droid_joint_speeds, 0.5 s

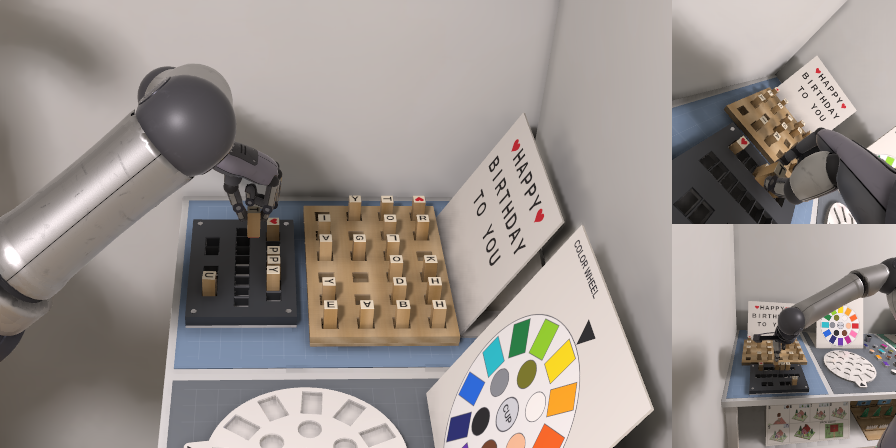R joints 135 24 50 114 -93 -75 118, 483 -66 94, 1 0 -100, 80 -60 1, 5, tips 12 26 105, 13 50 106, 5 37 56, -8 35 50. Torso joints 647. Base. Camera -194 -986 927, 53 60 -60, 77 -64 4

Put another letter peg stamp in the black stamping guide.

[0.00, -0.02, 0.01, 0.03, 0.01, -0.02, 0.04, 1.00, 0.000, 0.000, 0.000, 0.000, 0.000, 0.000, 0.000, 0.000, 0.000, 0.000, 0.000, 0.000, 0.001, 0.000, 0.000, 0.000]
